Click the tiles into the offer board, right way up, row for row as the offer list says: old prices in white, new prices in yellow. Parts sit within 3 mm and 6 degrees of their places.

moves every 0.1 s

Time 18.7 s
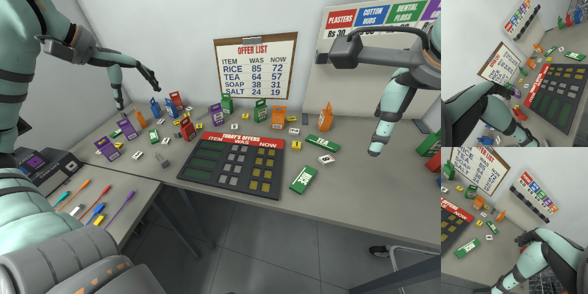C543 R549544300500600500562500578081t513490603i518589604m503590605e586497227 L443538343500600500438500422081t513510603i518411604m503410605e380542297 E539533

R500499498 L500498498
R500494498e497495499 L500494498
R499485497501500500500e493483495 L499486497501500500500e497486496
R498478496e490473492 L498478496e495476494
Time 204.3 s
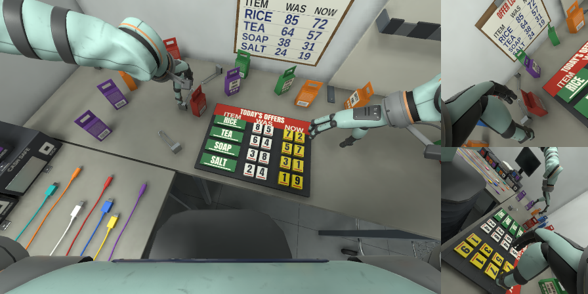C563 R561589301500600500406500535060t513503605i518576605m504575605e627522241 L471589340500600500476500403060t513497605i518425606m504425605e398519294 E500554

hold
hold
hold
hold
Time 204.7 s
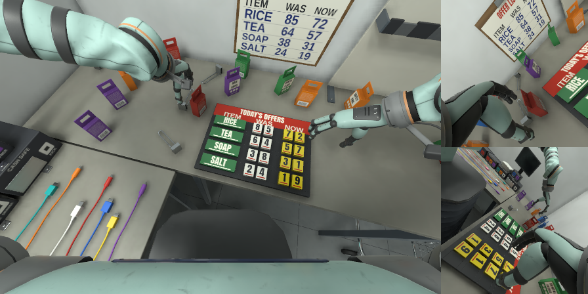C563 R561589301500600500406500535060t513503605i518576605m504575605e627522241 L471589340500600500476500403060t513497605i518425606m504425605e398519294 E500554

done
